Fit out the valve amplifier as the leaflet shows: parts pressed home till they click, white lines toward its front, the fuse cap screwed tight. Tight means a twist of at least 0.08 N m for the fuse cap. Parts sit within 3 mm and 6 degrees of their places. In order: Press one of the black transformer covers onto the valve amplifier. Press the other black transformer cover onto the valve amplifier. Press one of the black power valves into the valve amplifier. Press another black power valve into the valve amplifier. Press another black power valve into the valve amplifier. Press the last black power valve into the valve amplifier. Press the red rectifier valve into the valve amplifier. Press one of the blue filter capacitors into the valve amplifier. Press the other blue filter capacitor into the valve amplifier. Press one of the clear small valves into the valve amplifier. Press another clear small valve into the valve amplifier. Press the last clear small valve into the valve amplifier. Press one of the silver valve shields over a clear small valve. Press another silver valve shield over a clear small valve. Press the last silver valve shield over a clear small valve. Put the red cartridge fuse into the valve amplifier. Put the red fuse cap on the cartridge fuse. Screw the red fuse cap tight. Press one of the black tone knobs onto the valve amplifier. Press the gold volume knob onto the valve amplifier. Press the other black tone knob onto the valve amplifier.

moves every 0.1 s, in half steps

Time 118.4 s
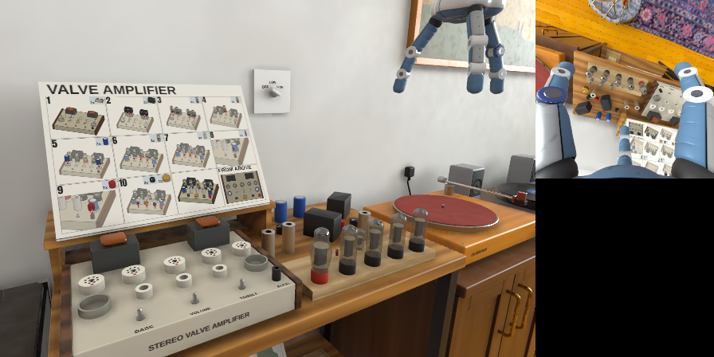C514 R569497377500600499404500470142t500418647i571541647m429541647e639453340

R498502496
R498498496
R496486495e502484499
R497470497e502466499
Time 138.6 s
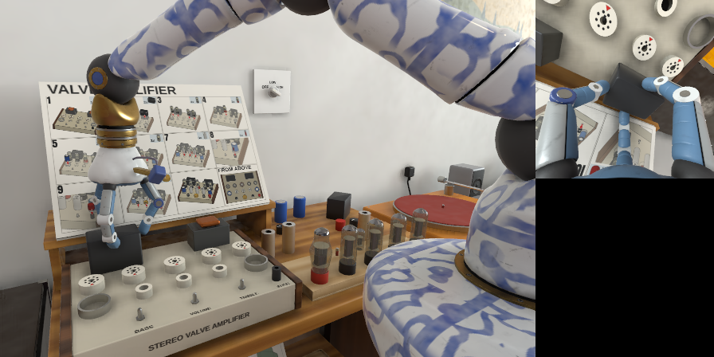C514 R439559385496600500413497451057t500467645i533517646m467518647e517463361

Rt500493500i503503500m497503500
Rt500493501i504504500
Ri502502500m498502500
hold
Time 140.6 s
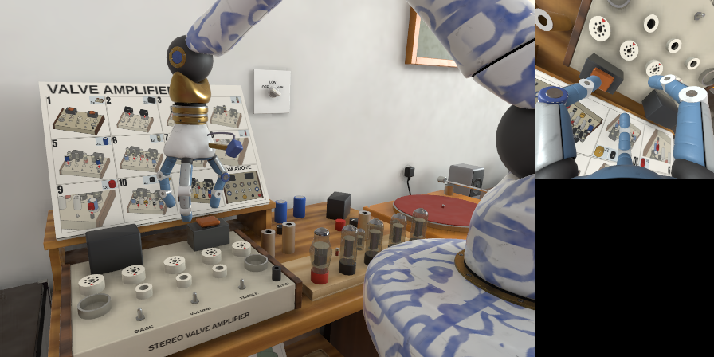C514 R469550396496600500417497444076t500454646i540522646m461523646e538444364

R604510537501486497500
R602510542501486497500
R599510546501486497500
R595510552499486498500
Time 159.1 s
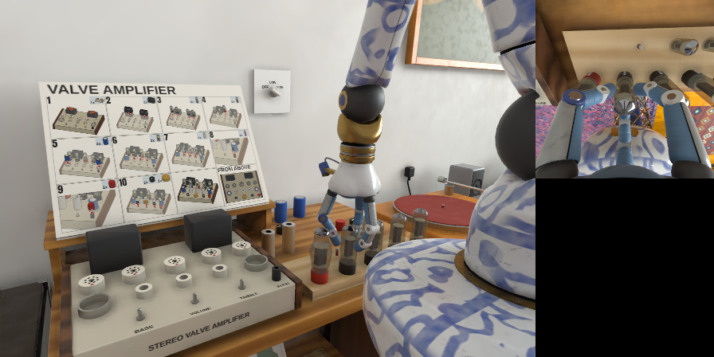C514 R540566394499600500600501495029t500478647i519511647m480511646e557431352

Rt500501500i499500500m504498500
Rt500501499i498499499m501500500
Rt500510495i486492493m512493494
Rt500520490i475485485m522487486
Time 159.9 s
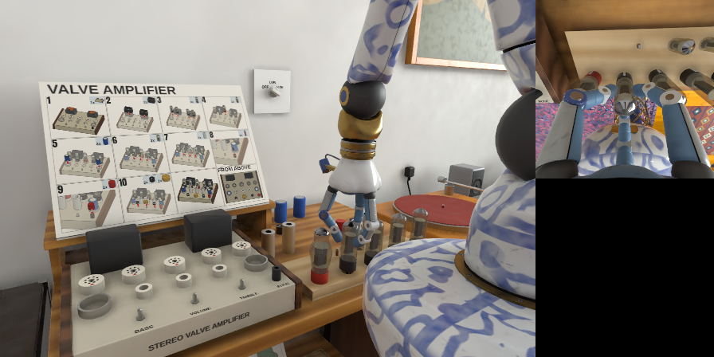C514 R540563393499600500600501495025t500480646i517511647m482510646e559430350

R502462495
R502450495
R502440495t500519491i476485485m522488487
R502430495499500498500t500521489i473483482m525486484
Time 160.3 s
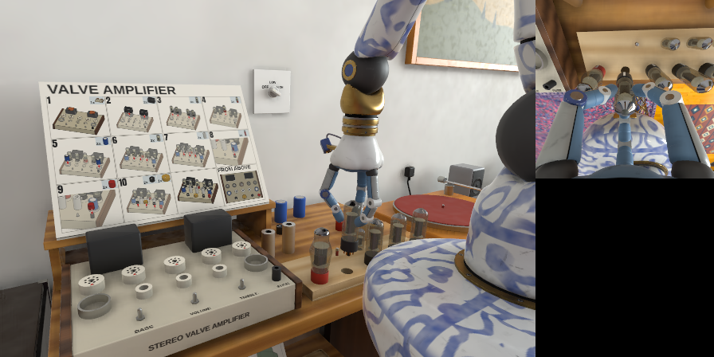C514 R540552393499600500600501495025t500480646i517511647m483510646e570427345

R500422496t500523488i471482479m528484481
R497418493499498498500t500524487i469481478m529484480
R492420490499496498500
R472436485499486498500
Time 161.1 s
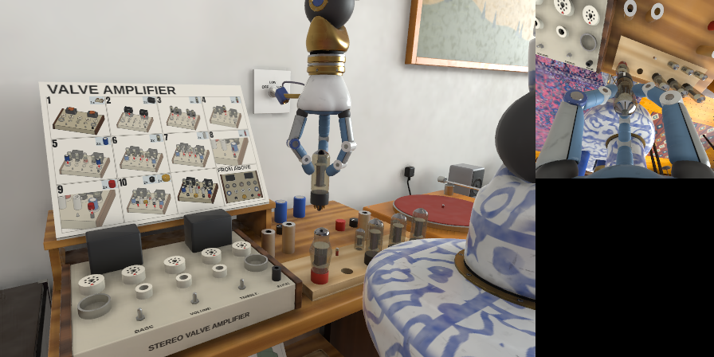C514 R521530389500600500593500537024t500480646i517510646m483510646e582426341

R406508467500410500500
R406512467498406501500
R407512469499404503500
R407512469501404502500
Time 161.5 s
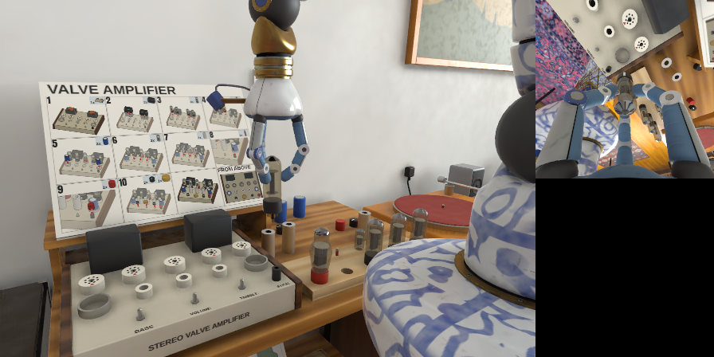C514 R500532382501600500545499589024t500480646i517510646m483510646e566428341

R407512469501404502500
R406514472498406501500
R406514472498406501500
R408514471501404502500
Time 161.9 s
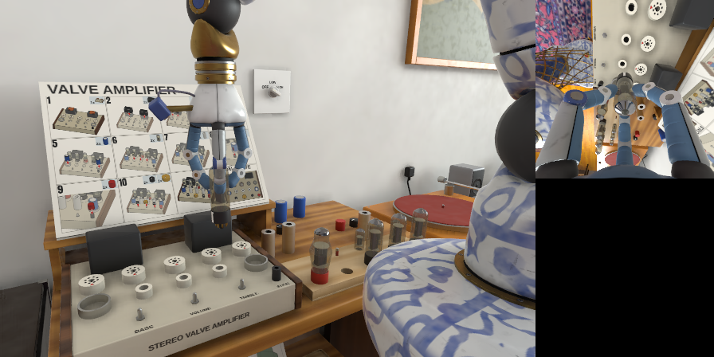C514 R479535376501600500475500597024t500480646i517510646m483510646e550432342

R408512471501404502500e409546520
R408512471499404503500
R407514469499406503500i470480477
R408514471501408502500
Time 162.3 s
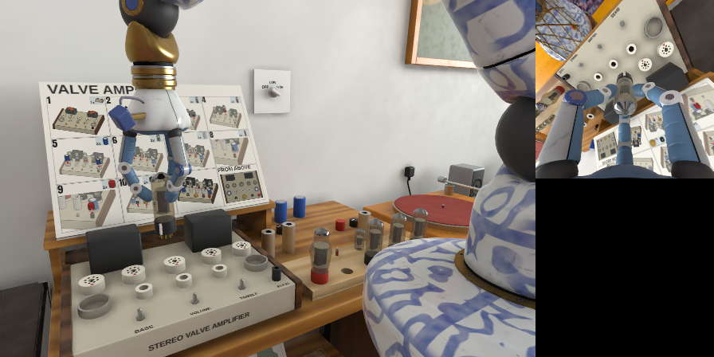C514 R459537370501600500417500556024t500480646i517510646m483510645e535440344

R409512473501412502500
R411514474501426502500
R416516474501444502500
R433526478498466501500
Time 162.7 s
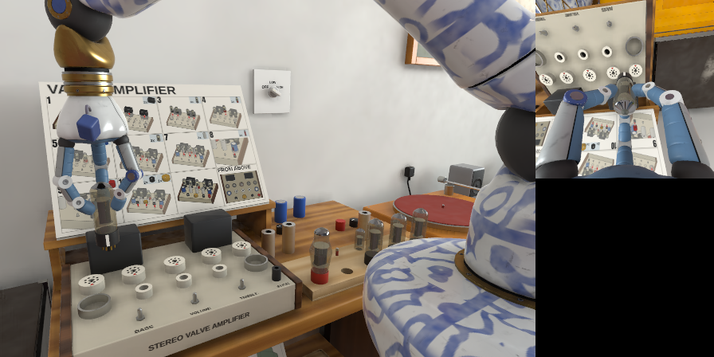C514 R439539365501600500400501509024t500480646i518510646m483510645e521452346

R452534483499482503500
R477532492
R494524496501498502500
R501516497t500522489i472482480m526486483
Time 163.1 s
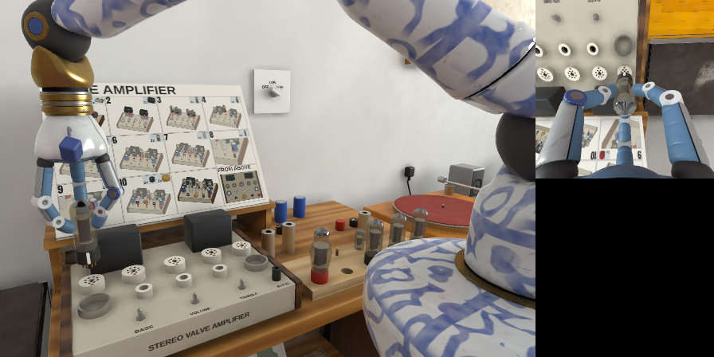C514 R434545363500600500400500504024t500480646i518510646m483510645e515460347

R503510497t500517492i477485485m520489488
R505506496
R503504497
hold
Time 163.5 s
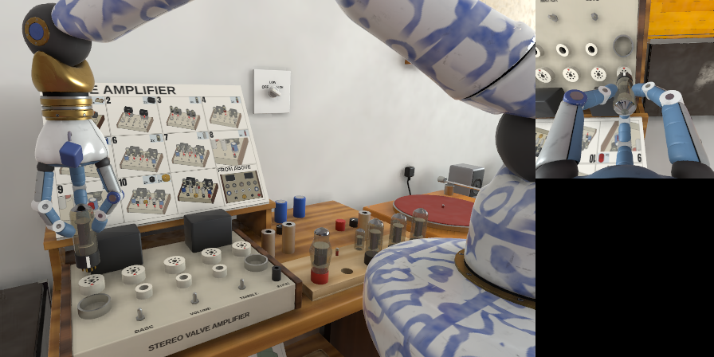C514 R434546363500600500400500504024t500480646i518510646m483510646e515460347

hold
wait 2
R504504500497502499500
R506508500495502498500
R506512500
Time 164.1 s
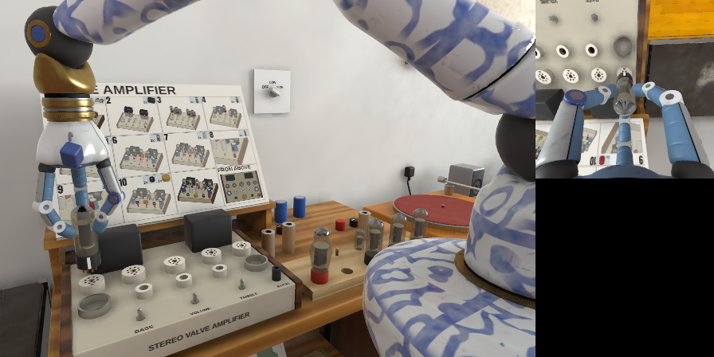C514 R435547364501600498400501505024t500480646i518510646m483510646e514461348

R504514498
R503512497
R503508497500502500500
R503508497
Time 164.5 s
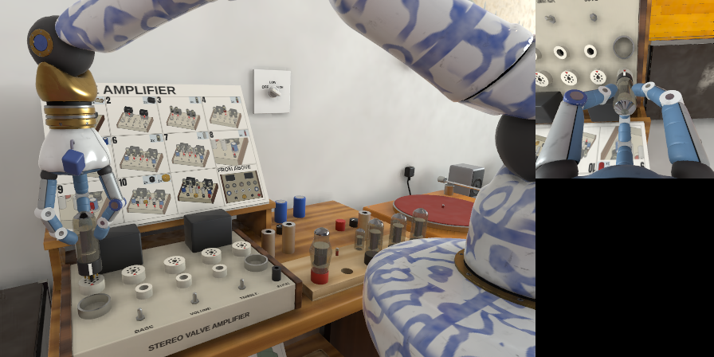C514 R435550364501600497400501505024t500480646i518510646m483510646e514462348

R503512497
R503516497
R505518496
R503522497t500520490i474483483m523487486
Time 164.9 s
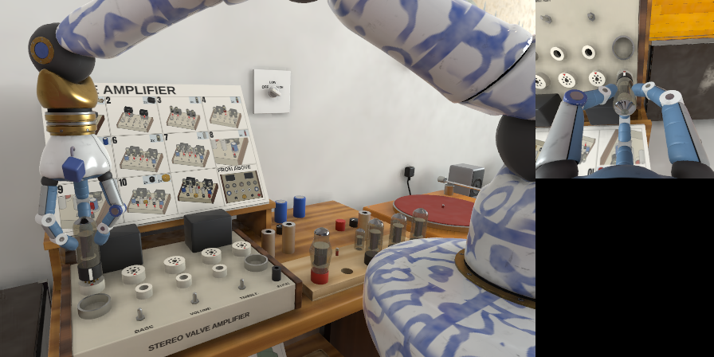C514 R435552364501600497400501505024t500480646i518510646m483510645e513462348

R503524497t500522489i472482480m526486484
R504528498t500524487i469481477m528484481
R506532498
R503530497i469482478m528484480
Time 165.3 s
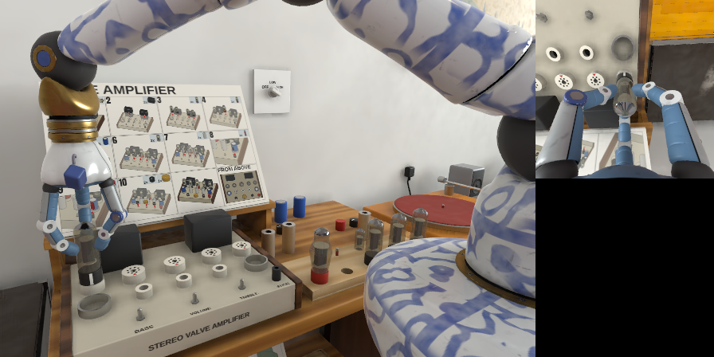C514 R435554364500600497400501505024t500480646i517510646m483510645e513463349

Rt500524487
hold
hold
R505510496
R505496496
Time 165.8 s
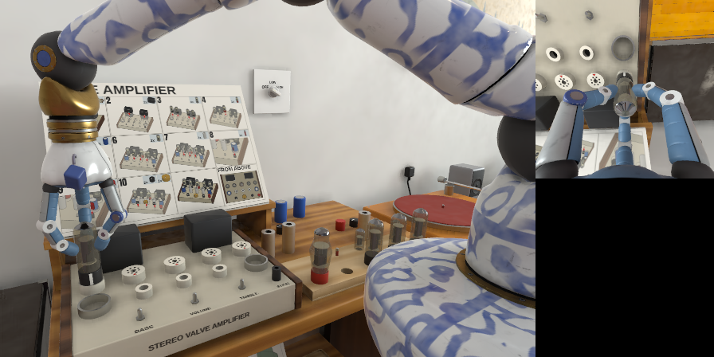C514 R435554364501600497400501505024t500481645i517511646m483510645e513463349

R503496497
Rt500522489i472483481m526485483
Rt500523488i471483480m527484482
Rt500524487i469482478m529484480
Rt500519490i476486485m523487486
R506502498t500507497i491495496m508495496
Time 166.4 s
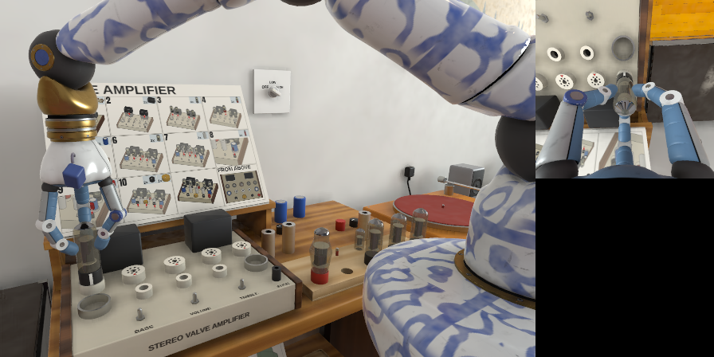C514 R435554364501600497400501505024t500480646i517510646m483510645e513463349

R506506498t500499500i501500500m499500500
Rt500499500i501500500m499500500
R503506497t500498500i501500500m499501500
R503506497t500498500i501501500m499501500
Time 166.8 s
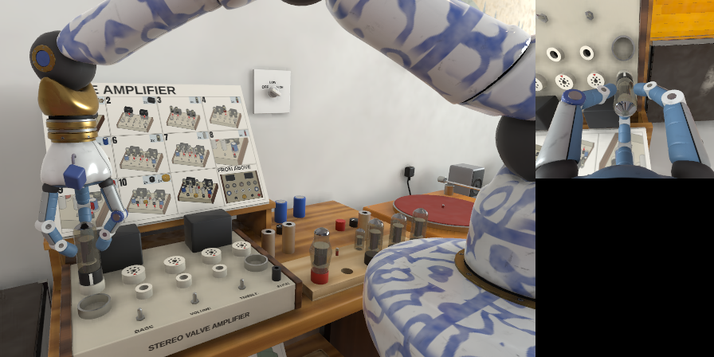C514 R435554364501600497400501505029t500478646i520512647m481511646e513463349

Rt500496500i502501500m497502500
Ri503502500
Rt500498500m498501500
Rt500499500
R506502498i501500500m499501501
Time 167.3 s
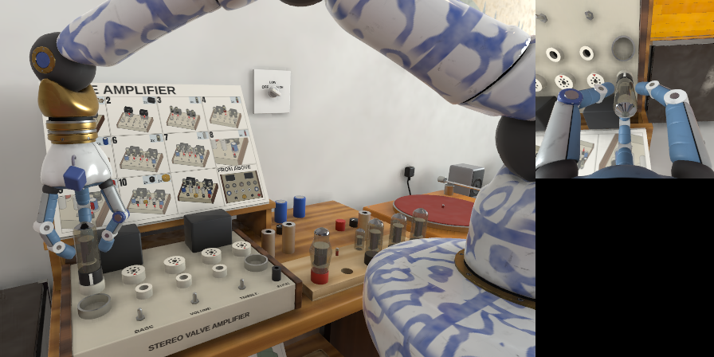C514 R435554364501600497400501505036t500474646i522513647m478513646e513463349

hold
R503502497t500499501
Rm499500500
hold
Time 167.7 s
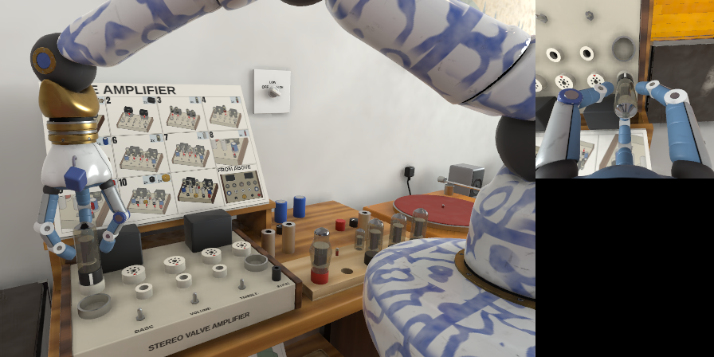C514 R435554364501600497400501505037t500473647i523513647m477513647e513463349

R503492497
R503478497
R504460498
R504438498
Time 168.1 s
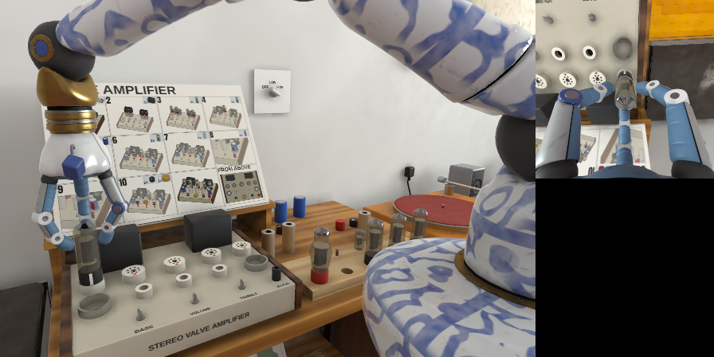C514 R435549364501600497400501505038t500473647i523513647m477513647e514461348

R508430499t500499500i501501500m499501500
R515440500
R533460506499506498500
R560482514501516497500
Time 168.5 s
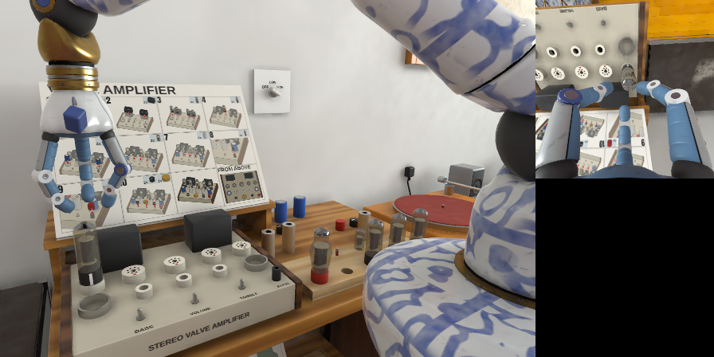C514 R438537365501600497400501507040t500472647i524514647m476514647e519455348

R585496521502532499500
R599506526502550499500
R605512530501568497500
R605512530501582497500
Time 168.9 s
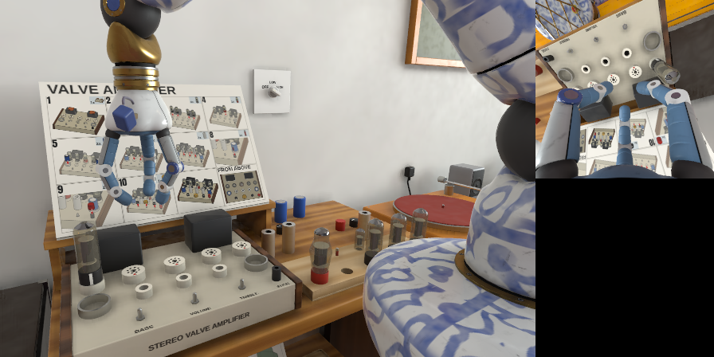C514 R458537371501600498409501542040t500472647i524514647m476514647e533442347

R607512529501588497500e536478498
R607512529501590497500
R605512528501590497500
R605512530501590497500
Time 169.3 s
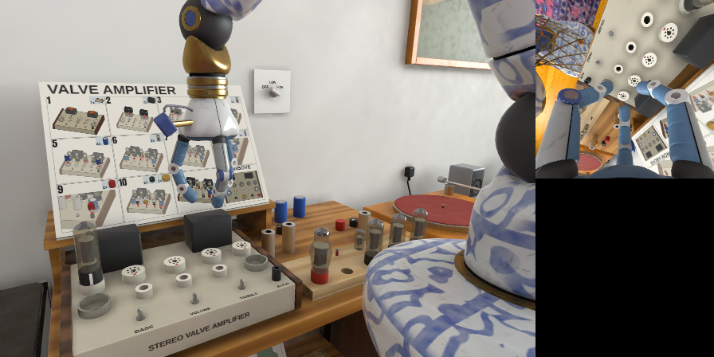C514 R481540378500600498457502590040t500472647i524514647m476514647e547434344

R607512529501590497500
R607512529501588497500
R605510530501588497500
R605510530501590497500
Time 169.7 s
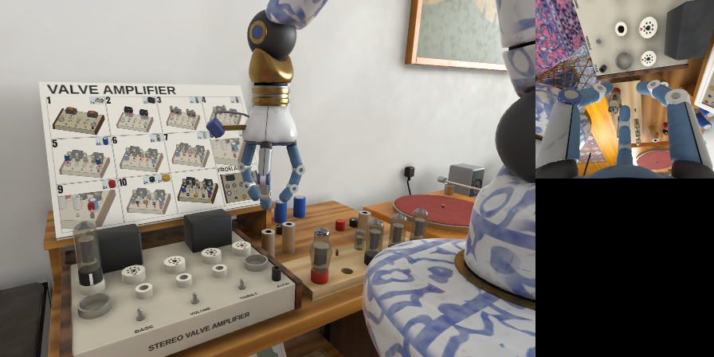C514 R504542386500600498524502597040t500472647i524514647m476514647e560429343

R607510529501590497500
R607510529501590497500
R607510527501588497500
R607510529503586497500
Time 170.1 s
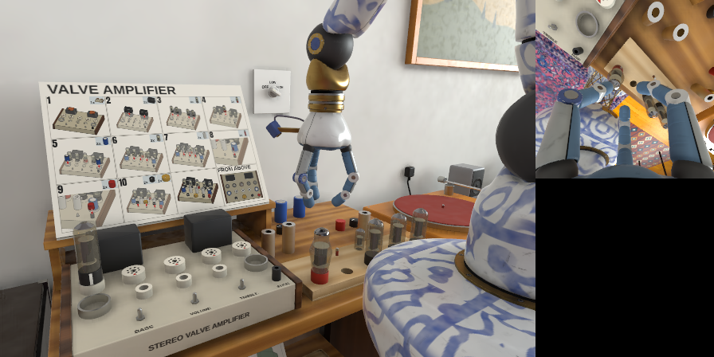C514 R525545392499600498575502566040t500472647i524514647m476514647e571427344

R607508527501576497500
R602506527501560497500
R589512522501540497500
R570522517503524497500
